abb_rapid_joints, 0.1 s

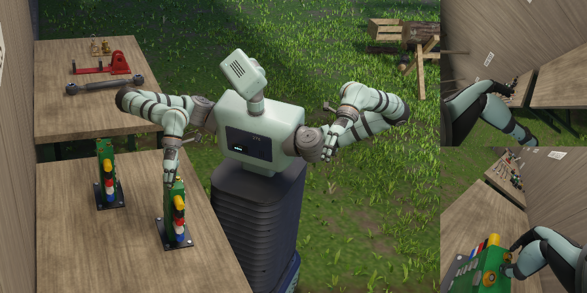R joints 119 63 -73 108 108 -90 85, 565 -82 230, 0 0 -100, 96 29 0, 17, tips 13 17 104, 13 58 105, 6 36 61. L joints 81 136 -24 118 136 -73 49, 421 363 400, 33 0 -94, -94 0 -33, 81, tips 13 11 103, 20 -88 105, 5 -90 105. Torso joints 122. Base. Camera 1702 627 1157, -78 -37 -51, -45 89 4
T_ROB_R: MoveAbsJ [119.3,63.1,-73.3,107.6,107.6,-89.6,84.9], vmax, fine, tool0;
T_ROB_R: g_MoveTo 17.3;
T_ROB_R: Set_thumb [13.3,17.3,103.9];
T_ROB_R: Set_index [13.1,58.0,105.0];
T_ROB_R: Set_middle [5.6,36.2,61.2];
T_ROB_L: MoveAbsJ [80.9,136.3,-24.3,118.1,135.7,-73.1,49.5], vmax, fine, tool0;
T_ROB_L: g_MoveTo 80.6;
T_ROB_L: Set_thumb [12.8,10.7,103.2];
T_ROB_L: Set_index [19.9,-87.7,104.8];
T_ROB_L: Set_middle [5.1,-89.7,105.4];
Set_torso [121.8];
Set_base [0.0,0.0,0.0];

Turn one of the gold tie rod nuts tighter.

T_ROB_R: MoveAbsJ [119.2,63.1,-73.2,107.5,107.4,-89.5,84.8], vmax, fine, tool0;
T_ROB_R: g_MoveTo 16.3;
T_ROB_R: Set_thumb [11.5,18.6,104.4];
T_ROB_R: Set_middle [5.6,36.4,61.5];
T_ROB_L: MoveAbsJ [80.8,136.2,-24.2,118.1,135.6,-73.2,49.5], vmax, fine, tool0;
T_ROB_L: Set_thumb [13.1,10.8,103.2];
T_ROB_L: Set_index [20.4,-89.4,103.9];
T_ROB_L: Set_middle [5.1,-89.9,105.4];
Set_base [0.0,-0.1,0.0];
